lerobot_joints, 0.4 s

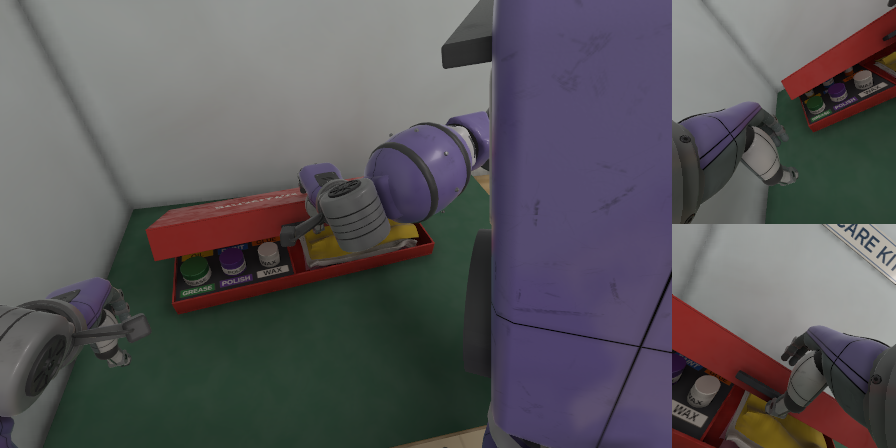R joints 149 24 -95 119 -130 108 -73, 560 -54 160, 42 -16 -90, 84 -32 44, 67, tips 15 5 124, 21 86 125, 4 87 125, -12 87 121. L joints 137 78 -74 121 81 -75 35, 509 285 143, 9 -2 -100, -98 17 -9, 43, tips 14 -17 124, 21 -76 125, 4 -76 125, -13 -77 122. Torso joints 249. Base. Camera 163 197 550, 58 -45 -68, -61 -79 0
{"right_j1.pos": 149.5, "right_j2.pos": 24.1, "right_j3.pos": -95.1, "right_j4.pos": 118.8, "right_j5.pos": -129.6, "right_j6.pos": 107.8, "right_j7.pos": -73.4, "right_grip.pos": 70, "right_thumb_x.pos": 15.3, "right_thumb_y.pos": 4.7, "right_thumb_z.pos": 124.2, "right_index_x.pos": 21.3, "right_index_y.pos": 86.5, "right_index_z.pos": 125.1, "right_middle_x.pos": 3.8, "right_middle_y.pos": 86.7, "right_middle_z.pos": 125.2, "right_ring_x.pos": -12.5, "right_ring_y.pos": 86.9, "right_ring_z.pos": 121.1, "left_j1.pos": 136.9, "left_j2.pos": 78.3, "left_j3.pos": -74.4, "left_j4.pos": 121.2, "left_j5.pos": 81.4, "left_j6.pos": -75.5, "left_j7.pos": 34.9, "left_grip.pos": 45, "left_thumb_x.pos": 14.5, "left_thumb_y.pos": -17.4, "left_thumb_z.pos": 124.2, "left_index_x.pos": 21.3, "left_index_y.pos": -75.8, "left_index_z.pos": 125.3, "left_middle_x.pos": 4.2, "left_middle_y.pos": -76.0, "left_middle_z.pos": 125.1, "left_ring_x.pos": -12.7, "left_ring_y.pos": -76.7, "left_ring_z.pos": 121.7, "t1.pos": 249.3, "forward.pos": 0.0, "left.pos": 0.0, "turn_left.pos": 0.0}

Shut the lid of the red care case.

{"right_j1.pos": 151.1, "right_j2.pos": 21.5, "right_j3.pos": -101.7, "right_j4.pos": 123.2, "right_j5.pos": -132.0, "right_j6.pos": 109.1, "right_j7.pos": -65.2, "right_grip.pos": 78, "right_thumb_x.pos": 14.5, "right_thumb_y.pos": 0.3, "right_thumb_z.pos": 124.2, "right_index_x.pos": 21.3, "right_index_y.pos": 90.8, "right_index_z.pos": 125.1, "right_middle_x.pos": 3.8, "right_middle_y.pos": 90.6, "right_middle_z.pos": 125.3, "right_ring_x.pos": -12.5, "right_ring_y.pos": 91.2, "right_ring_z.pos": 121.1, "left_j1.pos": 136.9, "left_j2.pos": 78.3, "left_j3.pos": -74.5, "left_j4.pos": 121.2, "left_j5.pos": 81.3, "left_j6.pos": -75.4, "left_j7.pos": 34.9, "left_grip.pos": 45, "left_thumb_x.pos": 14.6, "left_thumb_y.pos": -17.4, "left_thumb_z.pos": 124.2, "left_index_x.pos": 21.3, "left_index_y.pos": -75.9, "left_index_z.pos": 125.2, "left_middle_x.pos": 4.2, "left_middle_y.pos": -76.0, "left_middle_z.pos": 125.1, "left_ring_x.pos": -12.6, "left_ring_y.pos": -76.8, "left_ring_z.pos": 121.6, "t1.pos": 249.6, "forward.pos": 0.0, "left.pos": 0.0, "turn_left.pos": 0.0}
